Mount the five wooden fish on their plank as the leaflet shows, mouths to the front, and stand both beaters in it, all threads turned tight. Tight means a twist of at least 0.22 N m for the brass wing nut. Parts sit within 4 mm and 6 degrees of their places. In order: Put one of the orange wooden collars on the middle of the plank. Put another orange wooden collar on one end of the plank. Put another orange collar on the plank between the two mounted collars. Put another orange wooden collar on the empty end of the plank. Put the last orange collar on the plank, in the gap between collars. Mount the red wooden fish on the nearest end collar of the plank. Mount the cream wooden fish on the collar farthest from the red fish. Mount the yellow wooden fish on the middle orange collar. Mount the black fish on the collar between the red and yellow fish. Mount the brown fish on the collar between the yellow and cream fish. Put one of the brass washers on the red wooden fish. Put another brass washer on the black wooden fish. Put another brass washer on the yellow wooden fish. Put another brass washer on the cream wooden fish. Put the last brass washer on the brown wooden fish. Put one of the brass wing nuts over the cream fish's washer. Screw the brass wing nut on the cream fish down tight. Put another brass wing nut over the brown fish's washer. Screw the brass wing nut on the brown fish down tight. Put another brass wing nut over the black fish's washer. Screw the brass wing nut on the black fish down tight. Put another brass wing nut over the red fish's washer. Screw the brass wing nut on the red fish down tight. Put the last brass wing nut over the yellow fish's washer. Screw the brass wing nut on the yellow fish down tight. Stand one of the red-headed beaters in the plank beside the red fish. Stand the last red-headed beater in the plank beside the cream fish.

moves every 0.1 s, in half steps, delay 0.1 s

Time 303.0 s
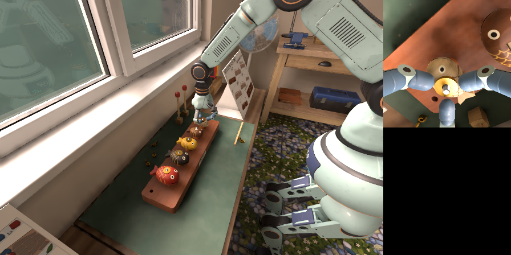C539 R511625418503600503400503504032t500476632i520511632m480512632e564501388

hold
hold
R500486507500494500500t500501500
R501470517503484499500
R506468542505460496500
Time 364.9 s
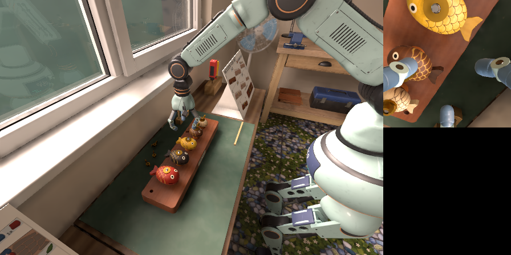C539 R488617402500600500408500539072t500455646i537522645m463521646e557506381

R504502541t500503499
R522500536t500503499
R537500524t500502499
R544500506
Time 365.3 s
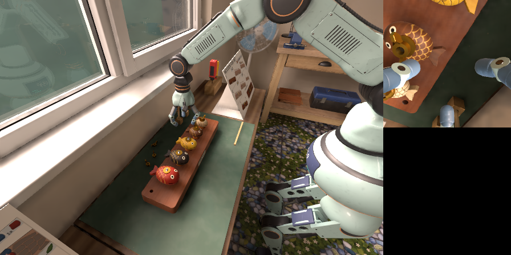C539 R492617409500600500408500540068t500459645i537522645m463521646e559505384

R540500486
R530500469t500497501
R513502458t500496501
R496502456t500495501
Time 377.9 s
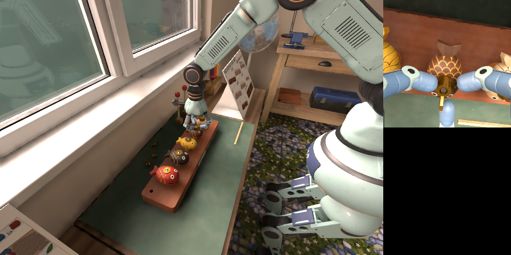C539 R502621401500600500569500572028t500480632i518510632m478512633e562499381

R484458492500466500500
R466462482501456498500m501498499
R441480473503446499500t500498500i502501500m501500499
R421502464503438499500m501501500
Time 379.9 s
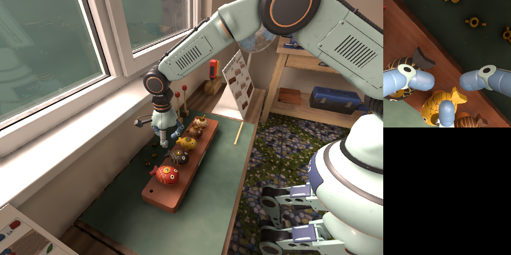C539 R473616373500600503505497600031t500476632i520512632m479511632e546508356

hold
hold
hold
R493492503500490500500 B500501500
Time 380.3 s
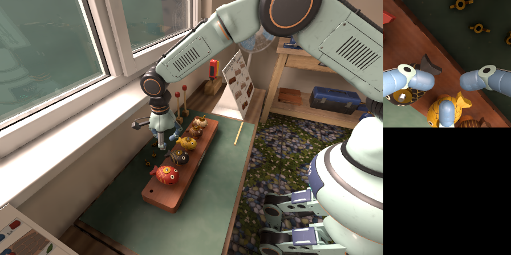C539 R473616372499600503505497600031t500476632i520512632m479511632e546508355

R485492504501476498500
R469518513503454499500
R452550525503436499500
R443574531502422497500
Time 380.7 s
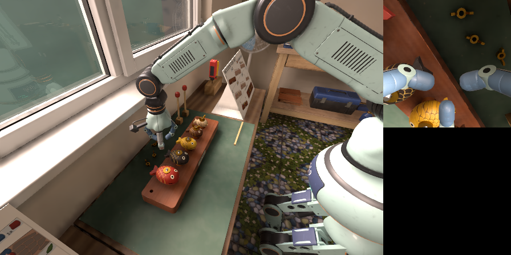C539 R466620375499600504473496596031t500476632i520512632m479511632e542516356

R444584530504418498500
R458574523504430498500
R474556514503448499500
R487530508502472501500
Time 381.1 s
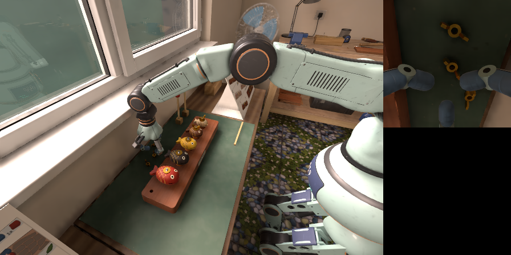C539 R457636379499600506428495570031t500476632i520512632m479512632e535538358

R496510502502490501500
hold
R500500500
hold
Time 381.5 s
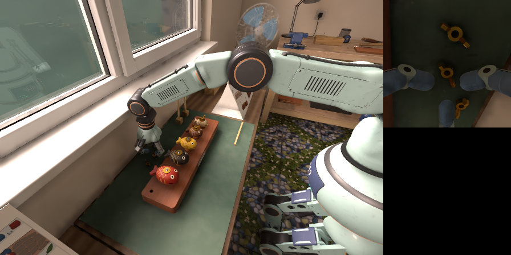C539 R457637380499600507425495566031t500476632i520512632m479512632e535539358

hold
R500518500500502500500
R498536499
R497544501499502502500
R499538502
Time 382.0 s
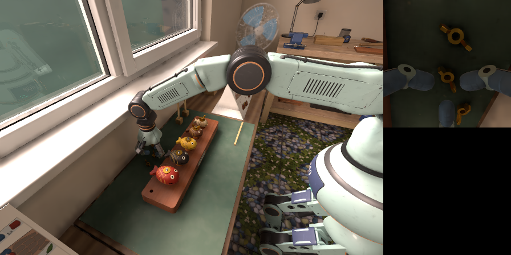C539 R456642380499600507426495567031t500476632i520512632m479512632e534545358

R501524503
hold
hold
Rt500505500i496498500m504498500
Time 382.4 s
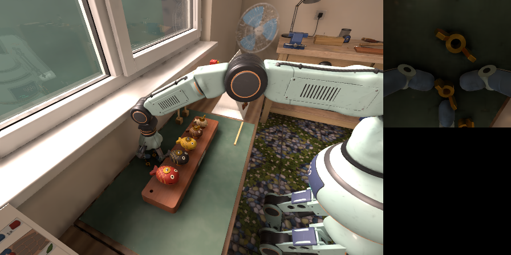C539 R456646380498600506426495567031t500476632i520512632m479512632e534547358

hold
Ri496498500m504498500
Rt500503500i496497500m504498500
Rt500503500i496497500m504498500
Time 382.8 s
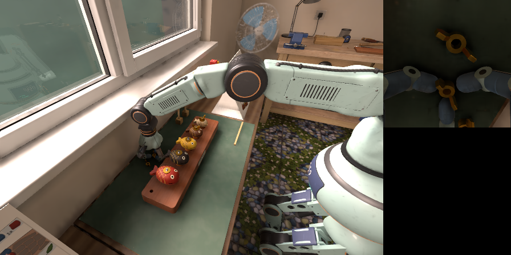C539 R456646380498600506426495567022t500481632i516510632m483509632e534547358

Ri496497500m504498500
Rt500503500i496498500m504498500
Rt500504500i500501500m504498500
Rt500499501i500501500m505498500
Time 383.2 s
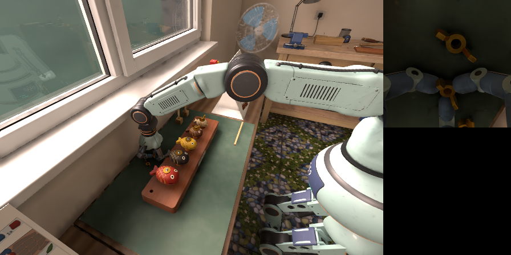C539 R456646380498600506426494567015t500484632i514508633m487507633e534547358

Rt500498500m505498499
Rt500500499i499499499m501500499
Rt500503498i496497497m503498497
Rt500506497i493495495m505497495
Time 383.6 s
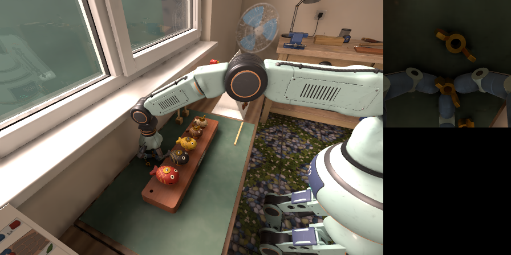C539 R456646380498600506426494567014t500484632i514508633m489506632e534547358

Rt500507497i491495494m508496494
Ri492495495m507496495
Rt500504498i495496497m503498498
hold
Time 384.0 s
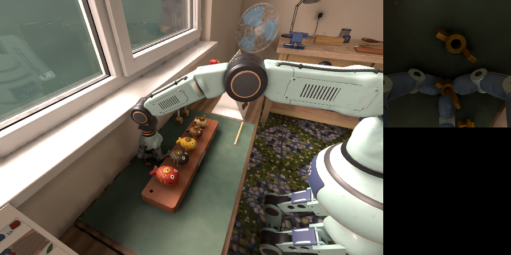C539 R456646380498600506426494567011t500486632i513508632m491505631e534547358

hold
R501476498501488498500
R502450497499472497500
R503428495498444496500
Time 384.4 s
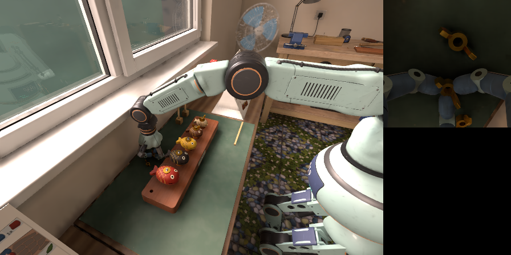C539 R457641380498600506420495560011t500486632i513508632m490505631e535542358

R507418493497420493500
R516416487496412492500t500505497i493495495m505498497
R527420482494410494500i492495495m505497497
R537428477494410494500m506497497
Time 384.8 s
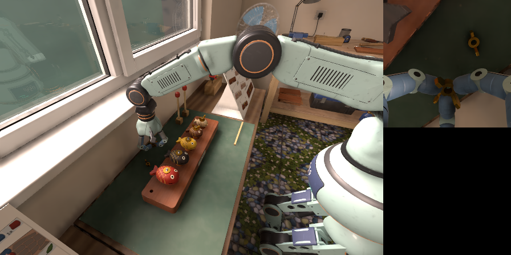C539 R460623377499600503400499499011t500486632i513508632m491506631e538526357

R549436470494410494500
R559452462493410496500
R568466459495408497500
R572484457495408497500
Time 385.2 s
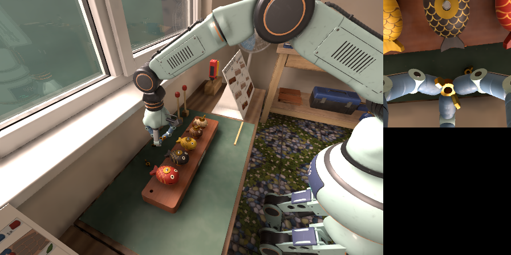C539 R473612369501600500424500436011t500486632i513508632m491506632e546507354

R571498456492412497500
R557512466492430497500
R538518480497454498500
R519514489498476499500
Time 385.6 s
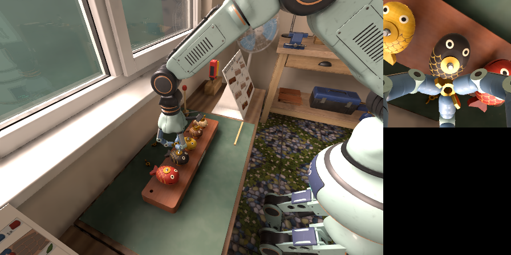C539 R485614362502600497466498406011t500486632i513508632m491506632e552498352

R508504496498492499500i493495495m504498497
R500500500t500504498i494496496m503498499
hold
hold
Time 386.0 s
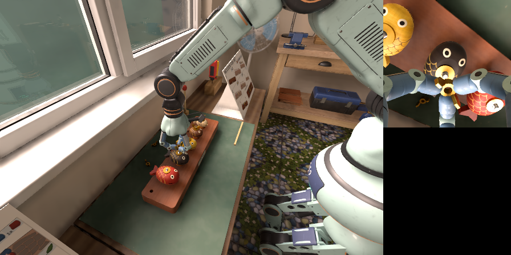C539 R486614361503600497470498405011t500486632i513508632m490506632e552498352

R499504502m503498498
R496510502
R496516502
R499518502
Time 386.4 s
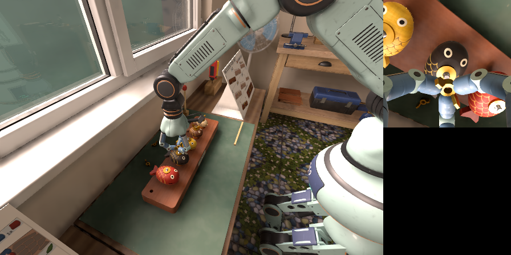C539 R485616362503600497470498405011t500486632i513508632m490506632e551500352

R500518500
R500516500
R500510500
R500506500500504500500
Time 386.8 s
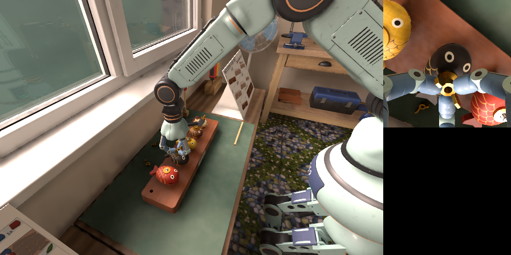C539 R485620362503600497470498405011t500486632i513508633m490505632e549502353

R499502502500526500500
R499500502500554500500t500505497i493495495m505498497
R501500503500582500500i492495494
R501502503502602501500i492496495
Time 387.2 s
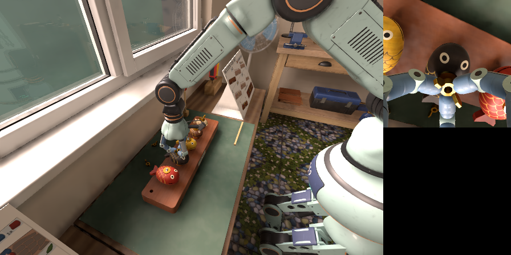C539 R485620362502600495436497423011t500486632i514508632m491506632e550501353

R502502504502610501500t500504497i493496495m503498498
R503500502500610500500t500505497i492496495
R502500501500610500500i491496495m504497497
R502502501500610500500i491495494
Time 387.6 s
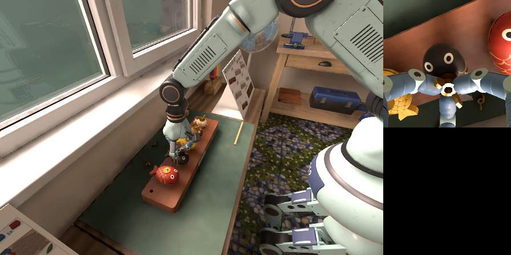C539 R486620362498600496400497495011t500486632i514508632m491506632e551499353

R502500501500608500500
R502500501500598500500
R500500500500580500500
R500500500500560500500
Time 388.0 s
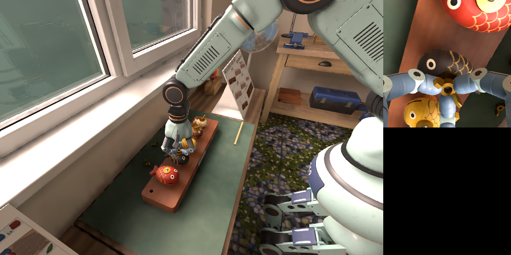C539 R486620363496600498422498563011t500486632i513508632m491506632e552498353

R500500500500534500500
hold
hold
Rt500505497i493497496m503498498
